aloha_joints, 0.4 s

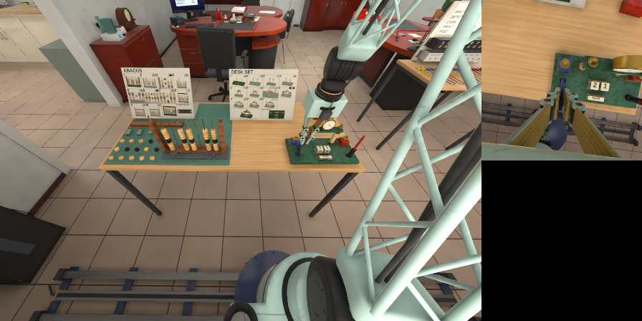R joints 9 23 128 2 25 -12, 613 -90 909, 8 0 -100, 2 -100 0, 9. Torso joints 23. Base. Camera 57 211 1446, 62 1 -79, 1 -100 0
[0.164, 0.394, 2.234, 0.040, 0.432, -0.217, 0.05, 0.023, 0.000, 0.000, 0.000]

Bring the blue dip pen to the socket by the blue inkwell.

[0.162, 0.394, 2.237, 0.035, 0.428, -0.213, 0.13, 0.024, 0.000, 0.000, 0.000]
